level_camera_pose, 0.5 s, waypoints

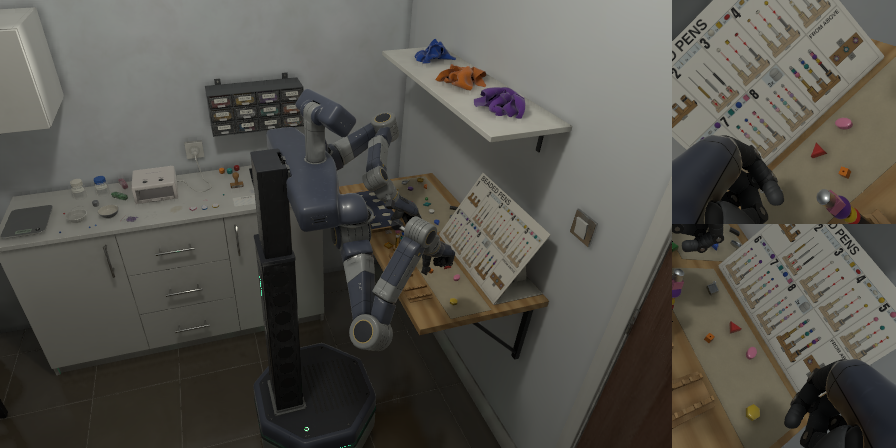R 294 996 1196, 0 100 0, 70 0 72, 13, tips 17 27 106, 18 66 108, 6 43 74, -10 40 66, -21 39 59. L 245 1029 1452, 1 100 0, -99 1 -14, 12, tips 17 -28 107, 17 -66 108, 6 -43 75, -10 -40 65, -22 -40 58. Base. Camera 2062, 0 57 82, 100 0 0
R574749549500600500570500572013t500500500i500500500m500500500r500500500l500500500 L561757613501600500401501486012t500500500i500500500m500500500r500500500l500500500 B500500500

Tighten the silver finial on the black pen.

L563758605500600500408500461012l501501501
